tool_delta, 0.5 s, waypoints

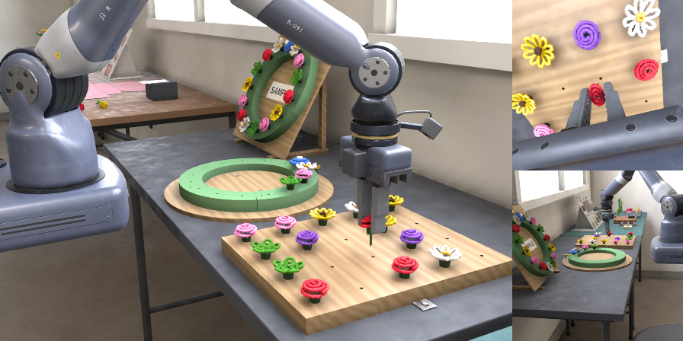R 164 317 781, 0 100 0, 43 0 -90, 21. Base. Camera 396, -1 29 96, 100 2 0

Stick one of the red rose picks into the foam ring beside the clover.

R492383469500500500496 B500500500
